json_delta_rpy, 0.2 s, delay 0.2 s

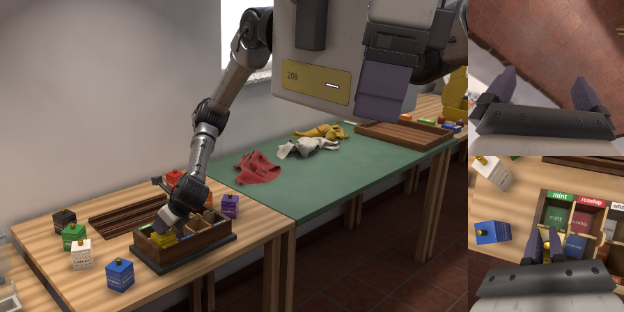R 322 -341 119, 29 -57 -77, -89 -46 0, 14. L 428 419 670, 19 -2 -98, -77 -62 -13, 94. Camera 797 691 785, -54 -76 -37, -81 58 0

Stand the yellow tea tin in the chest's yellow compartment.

{"right": {"position": {"x": 0.1, "y": 0.0, "z": 0.0}, "grip": 0.25}}
